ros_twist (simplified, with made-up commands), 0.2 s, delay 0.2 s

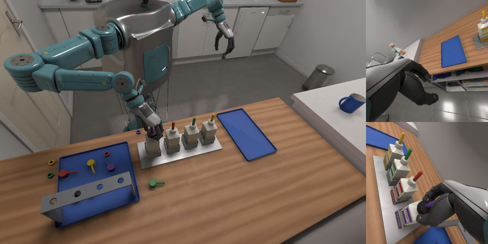R 418 -367 156, -2 -1 -100, 100 -3 -2, 39, tips 15 20 124, 24 73 126, 6 74 125. L 401 238 278, 0 0 -100, -100 1 0, 46, tips 15 -16 124, 23 -77 125, 6 -77 126. Base. Camera 719 -676 710, -32 59 -75, 82 57 10

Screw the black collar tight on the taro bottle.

right_twist: {linear: {x: 0.001, y: -0.001, z: 0.006}, angular: {x: 0.01, y: 0.00, z: 1.66}}
right_gripper: {position: 0.040}
right_thumb: {thumb_x: 0.000, thumb_y: 0.000, thumb_z: 0.000}
right_index: {index_x: 0.000, index_y: 0.000, index_z: 0.000}
right_middle: {middle_x: 0.000, middle_y: 0.000, middle_z: 0.000}
left_twist: {linear: {x: 0.000, y: 0.000, z: 0.000}, angular: {x: 0.00, y: 0.00, z: 0.00}}
left_gripper: {position: 0.045}
left_thumb: {thumb_x: 0.000, thumb_y: 0.000, thumb_z: 0.000}
left_index: {index_x: 0.000, index_y: 0.000, index_z: 0.000}
left_middle: {middle_x: 0.000, middle_y: 0.000, middle_z: 0.000}
cmd_vel: {linear: {x: 0.000, y: 0.000}, angular: {z: 0.00}}
